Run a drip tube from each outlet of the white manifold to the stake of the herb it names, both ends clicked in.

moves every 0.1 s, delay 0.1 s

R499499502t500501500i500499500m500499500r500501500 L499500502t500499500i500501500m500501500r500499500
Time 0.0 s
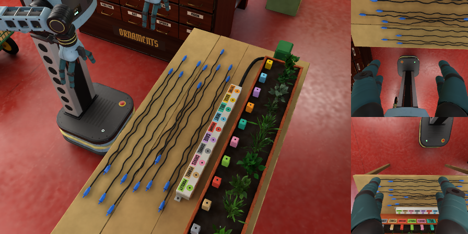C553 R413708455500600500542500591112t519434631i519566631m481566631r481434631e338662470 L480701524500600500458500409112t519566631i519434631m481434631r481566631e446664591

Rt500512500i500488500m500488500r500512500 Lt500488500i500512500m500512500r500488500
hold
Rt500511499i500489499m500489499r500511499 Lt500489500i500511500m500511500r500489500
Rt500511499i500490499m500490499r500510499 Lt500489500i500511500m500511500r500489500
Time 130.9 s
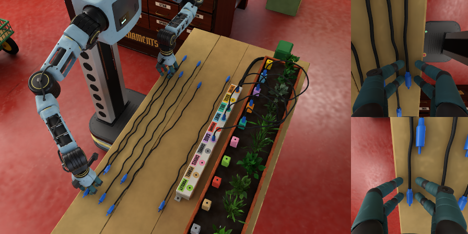C553 R416794383501600501590500456023t518480631i519519631m481519631r481480631e380721448 L489795536500600499411500545019t518518631i519482631m481483631r481517630e519741607

Lr500497501
Rt500505500 Lt500496500
Rt500505500i500496500m500496500r500504500 Lt500496500i500504500m500504500r500496500
Rt500505500i500496500m500496500r500504500 Lt500496500i500504500m500504500r500495500
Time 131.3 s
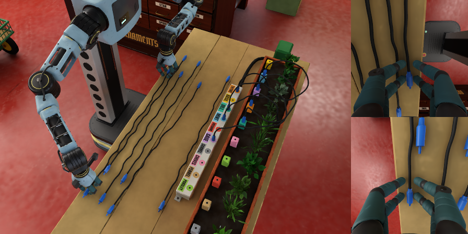C553 R415794383500600501590500456015t518485631i519516631m481517631r481481631e380721448 L489794536500600499411500545012t518514631i519486631m481485631r481516631e519741607

Rt500505500i500496500m500496500r500505500 Lt500496500i500504500m500504500
Rt500505500i500496500m500496500 Lt500496500i500504500m500504500
Rt500505500i500496500m500496500r500505500 Lt500496500i500504500m500499500r500500499
Rt500505500i500496500m500496500r500501500 Lt500496500i500504500
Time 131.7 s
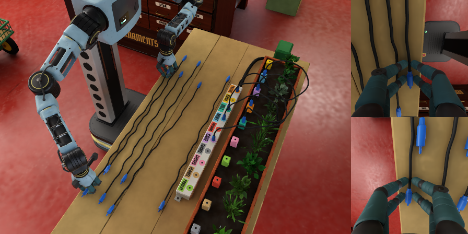C553 R415794383500600501590500456004t518491631i519511631m481512631r481484631e380721448 L488794536499600499411500545003t518509631i519490631m481488631r481515631e519741607

Rt500506500i500495500m500501500 Lt500495500i500505500
Rt500507499m500501500 Lt500494500i500506500r500501500
Rt500504499i500494500 Lt500498499i500503499m500502500r500499500
Rt500507496i500491496m500491497r500508497 L501503500t500492496i500511495m500510497r500491498
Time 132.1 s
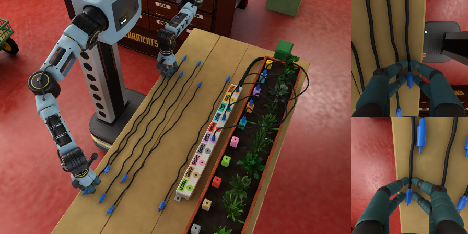C553 R415794384501600502590500457002t518493633i519512632m481513631r481484631e380721448 L489794536499600498411500545002t518508632i519490633m481487631r481516631e519741607

R501503501t500512494i500483492m500484494r500516494 Lt500487494i500519491m500517493r500484494
Rt500517491i500478488m500479490r500521491 Lt500484492i500522488m500520490r500480491
Lm500519491r500481492
R501501501 L501501500
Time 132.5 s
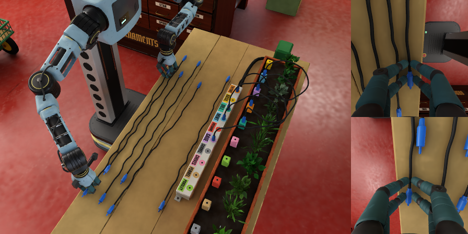C553 R415794384501600502590500457002t518493632i519511632m481511631r481487630e381721448 L489794536499600498411500545002t518508632i519490632m481490630r481514630e519741607

R501498501 L501498500
R501490503 L500490499
R502479505 L498479498
R501471507 L497472497
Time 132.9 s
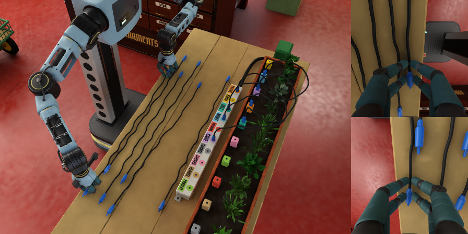C553 R416793384501600502590500456002t518493632i519511632m481511631r481487630e380721448 L489793536499600499411500545002t518508632i519490632m481489631r481513630e519741607

R501471507 L496473497
R501479506 L498480498
R501488504 L499489499
hold
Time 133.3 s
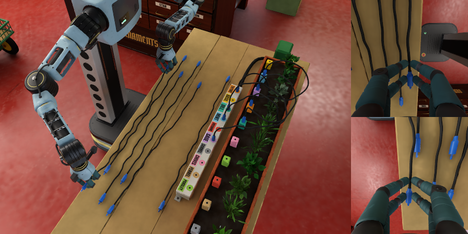C553 R416785385501600501590500456002t518493632i519511632m481511631r481487630e377721450 L488785534500600498411500545002t518508632i519490632m481489631r481513630e520739604

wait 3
R499499501
hold
Re502506501
Re503514503
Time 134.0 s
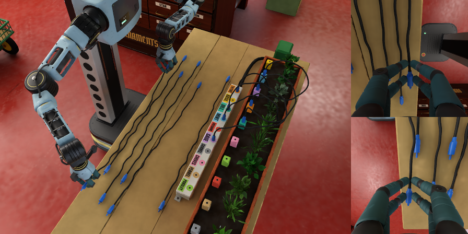C553 R416784385501600502590500456002t518493632i519511632m481511631r481487630e377721450 L488784534500600499411500545002t518508632i519490632m481489631r481513630e520738604

Re505520504 Le502497499
Re506519504
hold
hold
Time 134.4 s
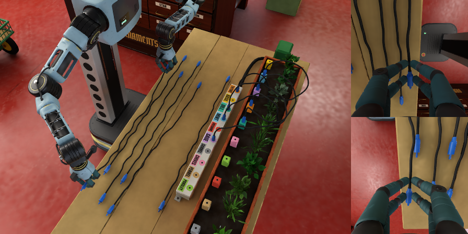C553 R416784385501600502590500456002t518493632i519511632m481511631r481487630e378727451 L488784534500600499411500545002t518508632i519490632m481489631r481513630e521738604

hold
hold
R504496503500501499500 L503497502499500500500
R510493504501503498500 L509493503498499501500
R522485508502506497500 L521485505495497502500
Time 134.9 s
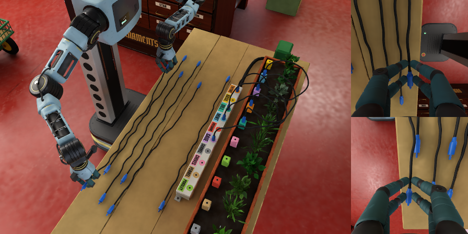C553 R417784385501600502590500456002t518493632i519511632m481511631r481487630e379728452 L488784534500600498411500545002t518508632i519490632m481489631r481513630e521737604

R533478511504509495500 L533478508493495502500
R544470514506511493500 L544472511491493502500
R551466516507513491500 L550468512490492503500
R555464517507514490500 L553465513490491503500
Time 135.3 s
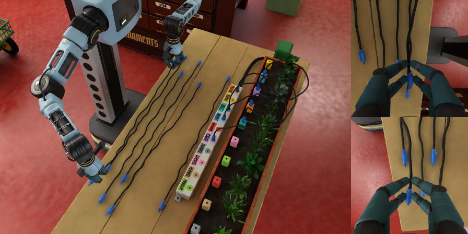C553 R427777388506600505585498448002t518493632i519511632m481511631r481487630e381727449 L498777536497600491408501540002t518508632i519490632m481489631r481513630e523734613

R555463517507515490500 L554464513490491503500
R555463517507515490500 L555464513490491503500
R556463517508515490500 L554465513489491503500
R556463518508515490500 L554465513489491503500
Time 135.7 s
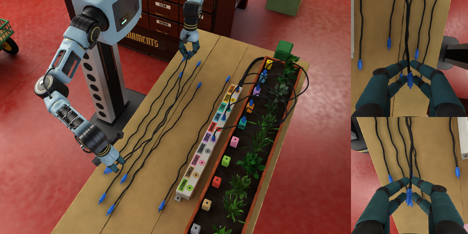C553 R446765394518598511575494434002t518493632i519511632m481511631r481487630e387722446 L517765540495598479405502530002t518508632i519490632m481489631r481513630e525729626

R556464519508515490500 L554466513489491502500
R556466521507515489500 L553467513489491502500
R557469523507516489500 L552470513489491503500
R558471526508516489500 L551472514488491503500
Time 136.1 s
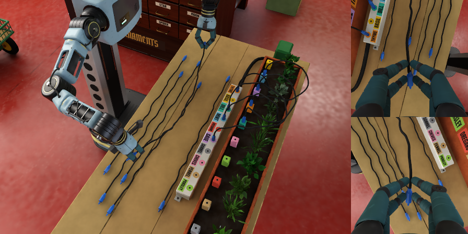C553 R466753400531594516561493421002t518493632i519511632m481511631r481487630e395721443 L535753544495594466402501520001t518508631i519490632m481489631r481513630e524724635

R558473528508516489500 L550474514488490503500
R558473530508516488500 L550475515488490503500e499491509
R557474530508517488500 L549475515488490503500
R557474531508517488500 L549475514488490503500
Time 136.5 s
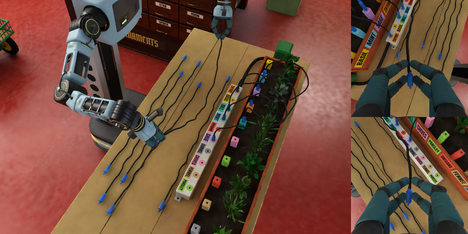C553 R486744409545588517544495411002t518493632i519511632m481511631r481487630e405725443 L553744548495588452400499508001t518508631i519490632m481489631r481513630e523722639

R557475531508517489500 L549475514488490503500
R557475531508516489500 L548476513488490503500
R557476532508516489500 L547477513488490503500
R557477533508516488500 L546478512488490503500
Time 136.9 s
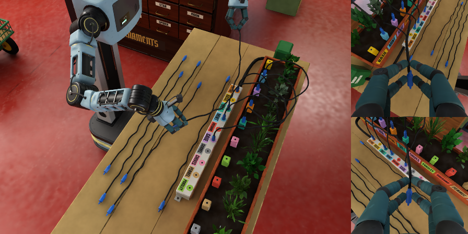C553 R506736420558580515525499403002t518493632i519511632m481511631r481487630e415729444 L570735553498580440400495497001t518508631i519490632m481489631r481513630e524719639

R557477534508517488500 L545478512488490503500
R556479535508516489500 L543479510488490502500
R555481537507515490500 L541481507489490502500
R552486540506512491500 L536485500491492501500
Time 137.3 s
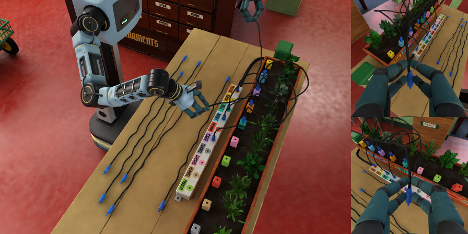C553 R526728431570571509506507400002t518493632i519511632m481511631r481487630e427731447 L586728557502570429401490487001t518508631i519490632m481489631r481513630e526717635

R550492544504509493500 L530490491492493500500
R547498548 L523495481494495498500
R545503552501503497500 L518499474495496497500
R543506554 L516500470496497497500
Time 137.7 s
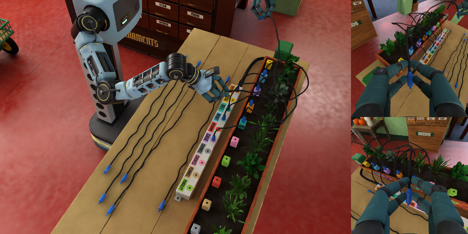C553 R544724445575565505495513401002t518493632i519511632m481511631r481487630e440732452 L598724555507563422403487480001t518508631i519490632m481489631r481513630e528715628

R542507554 L514502468496497497500
R538510553499500498500 L512504469495497496500
R532515549498500496500e521506522 L510507472494496495500
R519525543497499491500e503520516 L505512479491495493500
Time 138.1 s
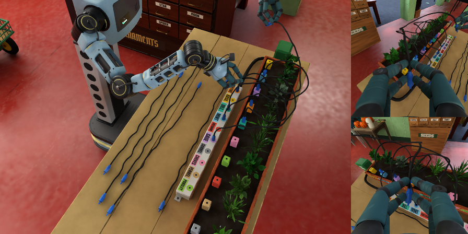C553 R559727464576565504494513401002t518493632i519511632m481511631r481487630e452733461 L605724545512558420403489477001t518508631i519490632m481489631r481513630e530713618

R506534536496499486500e485533510 L500518485489494492500
R493543529495499482500e468545508 L495523492486492490500e489539524
R485548525494500479500e456549509 L492527496485492490500e485542528
R481552522493500477500 L490529499483491489500
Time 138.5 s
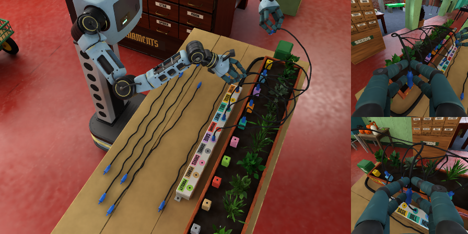C553 R563737477584554502496509400002t518493632i519511632m481511631r481487630e449742465 L607730539522547415404494472001t518508631i519490632m481489631r481513630e528722620

R480553522493500476500 L490530499483492489500
R482552521492499476500 L491530498483492489500
R486550519492499477500 L494528495483492489500
R497546514493500478500 L499526489484491489500
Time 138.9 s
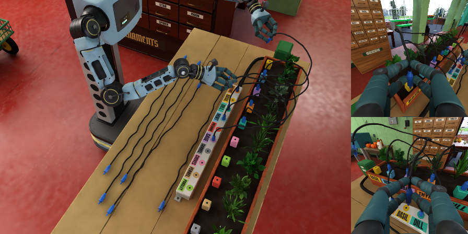C553 R558754484596529498497502400001t518493632i519511632m481511631r481487630e432759471 L604739538536526410407500463001t518508631i519490632m481489631r481513630e521737629

R507542509493500480500 L505523483485491490500
R515536505494500484500 L509521479487492491500
R518530503496500488500 L510518479489494493500
R514521501498500492500 L506514484493496495500
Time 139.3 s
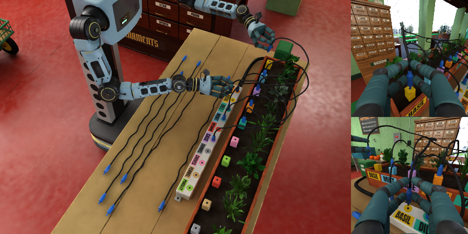C553 R559768488600505497498495400001t518493632i519511632m481511631r481487630e427768487 L606747533547505412412504454001t518508631i519490632m481489631r481513630e514748621

R508513501499500495500 L502509490496497497500
L499504495
hold
hold
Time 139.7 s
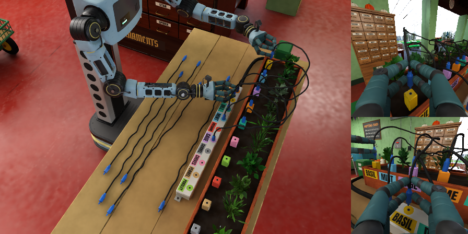C553 R563774489600497498497493400001t518493632i519511632m481511631r481487630e431769494 L608751529550497414414505450001t518508631i519490632m481489631r481513630e512751612

R500499500
L499499500
hold
hold
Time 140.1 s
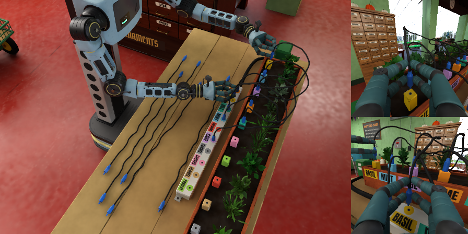C553 R563774489600497497497493400001t518493632i519511632m481511631r481487630e432769495 L608752529550497414414505449001t518508631i519490632m481489631r481513630e512751612

R498500500 L498499500
R498503499499500500500t501521488i500470482m500472484r500526486 L498502501500500501500t500480489i500530482m500526485r500474486
R498506498t501523487i500468480m500470482r500529484 L498506501t500478488i500533480m500529483r500471484
R498508498t500524486i500467479m500470481r500529483 L498509501t500477487i500533479m500529482r500471483
R499509498 L498510501
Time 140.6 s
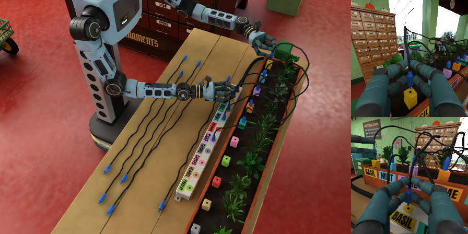C553 R563776488600497497497492400001t518493632i519511632m481510631r481487630e432769495 L608753529550497414414504449001t518508631i519490632m481490630r481513630e512752612

R499509499r500529483 L499509500m500529482
R499508499 L499508500
R499508500 L499507499
R500508500 L499507499500500501500
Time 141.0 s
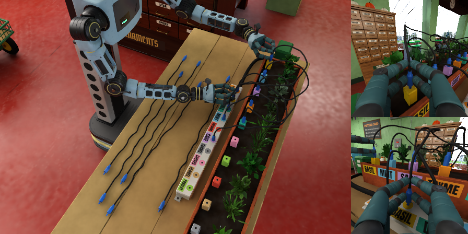C553 R563778488600497498497492400001t518493632i519511632m481510631r481487630e432769495 L608756529550497414414504449001t518508631i519490632m481490630r481513630e511752610

L500507499
hold
hold
hold
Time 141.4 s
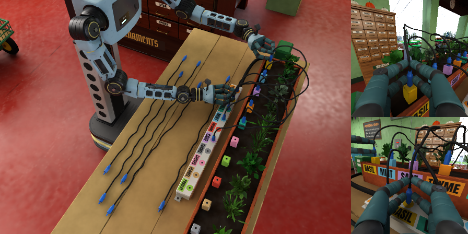C553 R563779488600497498497492400001t518493632i519511632m481510631r481487630e433768496 L608757529550497414414504449001t518508631i519490632m481490631r481513630e511752609

hold
R500507499t500527483i500462473m500465476r500535478 L500507499t500473483i500538472m500535476r500466478
R501510499t500528482i500461471m500463474r500536476 L500510499i500539471m500536475r500465477
R501513499 L501512499t500472482m500536474r500465476
R502515499m500463473 L501514498
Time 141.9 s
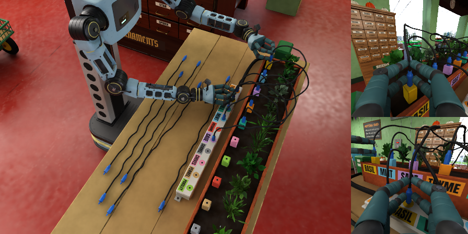C553 R563780488600496498497492400001t518493632i519511632m481510631r481488630e433768496 L608757529551497414414504449001t518508631i519490632m481490630r481512630e511752608

R502516499 L502516497i500540470
R503516498 L502516497
L502516498
hold
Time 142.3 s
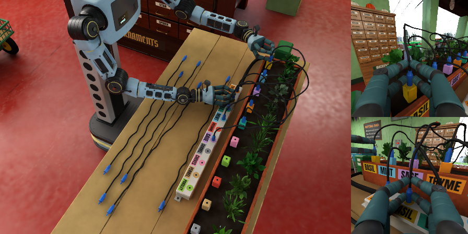C553 R563781488600495498497492400001t518493632i519511632m481510631r481488630e435768497 L608758529551496414414504449001t518508631i519490632m481490631r481512630e511751606

hold
hold
R501506499i500461472m500464475r500535477 L501506498t500473483i500539471m500535475r500466477
R500501499t500527484i500463474m500465477r500533479 L501501499t500474484i500537473m500534477r500468479
R500498499t500526484i500464475m500467478r500532480 L501498500t500475485i500536475m500533478r500469480
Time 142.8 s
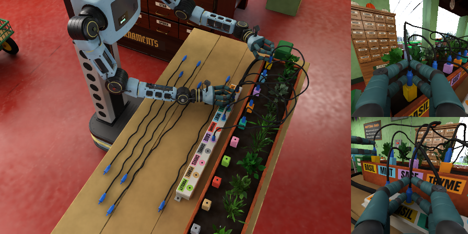C553 R563781488600495498497492400001t518493632i519511632m481510631r481488630e434768497 L608758529551496414414504449001t518508631i519490632m481490631r481512630e511751606

R499496499t500525485i500465477m500467479r500531481 L500496500i500535476m500532479r500470481
Rm500468479 Lt500476486i500535477m500531480r500470482
Rt500524486i500466478m500469480r500530482 Li500534478m500531481
Lt500477487m500530481r500471483
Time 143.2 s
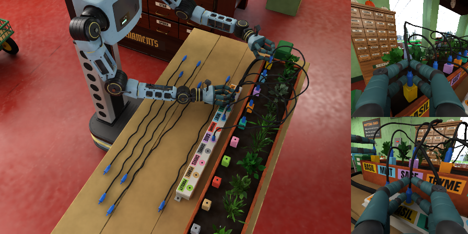C553 R563781488600498498497492400001t518493632i519511632m481510631r481488630e433769496 L608758529550498414414503450001t518508631i519490632m481490630r481512630e511752609

Rm500469481
Rr500529483
Ri500467479 Li500533478m500530482
Rt500521488i500470481m500473483r500526485 Lt500482490i500528483m500525486r500476487
Rt500508494i500484491m500486492r500514493 Lt500505500i500503497m500501499r500499499
Rt500493499i500502498m500503499r500499499 Lt500533501i500470501m500470502r500528502
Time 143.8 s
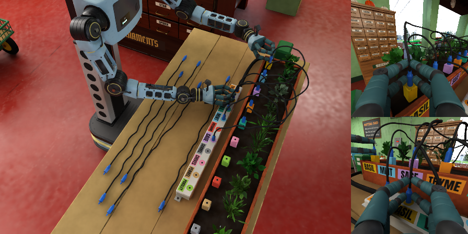C553 R563781488600498498497492400001t518493632i519511632m481510631r481487630e432769496 L608758529550498414414503450001t518508631i519490632m481490631r481513630e511752609

Rt500487500i500509500m500509501r500494501 Lt500542500i500458500m500460501r500537501
Rt501487500i500511500m500510501r500494501 Lt500536498i500460499m500461499r500536499
Rr500494501 Lt500517498i500478498m500479498r500520499
Rt500498500i500503500m500504500r500497500 Lr500508499
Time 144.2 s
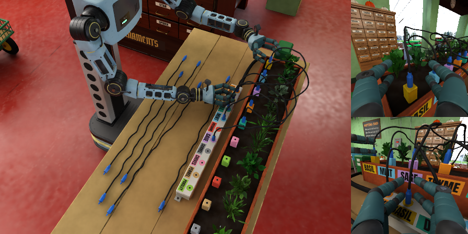C553 R563780488600497497497492400021t519481631i519518631m481518631r481482631e432769496 L608757529550498414414503449078t518548631i519454632m481453632r481547632e511752609

Rm500501500r500499500
Rr500501500
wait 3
R497499500 L498499502
R495499500500500501500 L497498505502501499500
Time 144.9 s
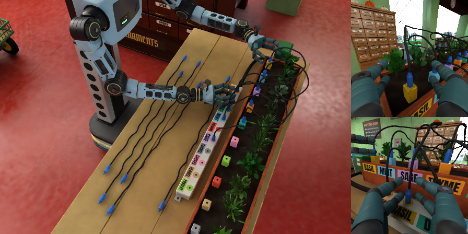C553 R563780488600497497497492400023t518480631i519520631m481520631r481481631e432769496 L608758529550498414414503449086t518551631i519449631m481449631r481551631e511752609

R489497500500500504500 L493497512504503499500
R483496500501500507500 L487495522508505498500
R479493501501499511500 L480493534512508497500e500496549
R478491502501499514500 L474491545516510497500
